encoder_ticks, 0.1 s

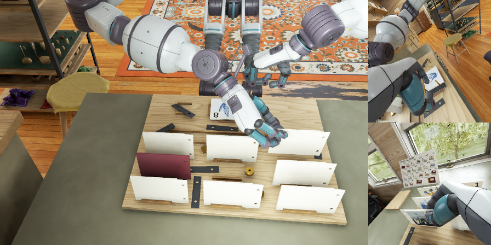R joints 110 35 -92 100 -136 31 -73, 808 115 130, -2 77 -64, 100 -1 -4, 0, tips 21 45 153, 30 66 154, 6 66 154. L joints 111 56 -88 119 102 -52 -35, 594 92 108, 2 -3 -100, 0 100 -3, 13, tips 24 -34 134, 26 -81 135, 9 -54 93. Torso joints 370. Base. Camera 1431 -30 772, -71 -11 -70, -11 99 -5
3297,2443,999,3189,503,2406,1213,0,21,45,153,30,66,154,6,66,154,3316,2689,1044,3398,3204,1451,1650,13,24,-34,134,26,-81,135,9,-54,93,370,0,0,2048

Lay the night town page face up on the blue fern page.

3378,2464,954,3203,722,2434,1150,0,22,57,149,30,59,151,6,62,152,3319,2746,1058,3389,3258,1414,1579,13,24,-34,134,26,-81,135,9,-54,92,370,0,0,2048
